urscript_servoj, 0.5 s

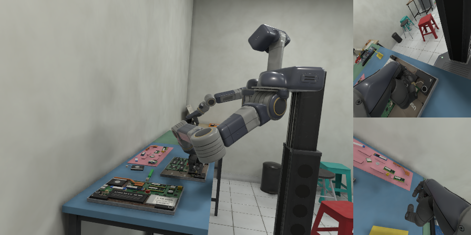R joints 95 103 -102 109 77 -41 36, 432 -428 152, 0 1 -100, 98 -20 0, 12, tips 18 28 106, 17 66 108, 6 43 74, -10 41 66, -21 39 60. L joints 38 64 -97 97 96 -70 -66, 341 32 28, 0 1 -100, 51 86 1, 0, tips 17 -35 106, 19 -56 108, 7 -44 66, -10 -41 59, -21 -41 53. Torso joints 604. Base. Camera 260 1132 404, 17 -98 -11, -98 -18 7
servoj([1.6505, 1.7912, -1.7888, 1.9028, 1.3492, -0.7233, 0.6203]) # right
rq_move(224) # right
set_thumb([0.018, 0.028, 0.106]) # right
set_index([0.017, 0.066, 0.108]) # right
set_middle([0.006, 0.043, 0.074]) # right
set_ring([-0.010, 0.041, 0.066]) # right
set_little([-0.021, 0.039, 0.060]) # right
servoj([0.6664, 1.1112, -1.6895, 1.6946, 1.6723, -1.2210, -1.1527]) # left
rq_move(254) # left
set_thumb([0.017, -0.035, 0.106]) # left
set_index([0.019, -0.056, 0.108]) # left
set_middle([0.007, -0.044, 0.066]) # left
set_ring([-0.010, -0.041, 0.059]) # left
set_little([-0.021, -0.041, 0.053]) # left
set_torso([0.604])
set_base([0.000, 0.000, 0.0000])

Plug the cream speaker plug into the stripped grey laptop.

servoj([1.6491, 1.7921, -1.7878, 1.9017, 1.3510, -0.7245, 0.6198]) # right
rq_move(223) # right
set_index([0.017, 0.067, 0.108]) # right
set_middle([0.006, 0.043, 0.075]) # right
servoj([0.8476, 1.0742, -1.7684, 1.8442, 1.4276, -0.9961, -0.6863]) # left
set_thumb([0.017, -0.038, 0.104]) # left
set_index([0.019, -0.052, 0.106]) # left
set_base([0.000, 0.000, -0.0002])
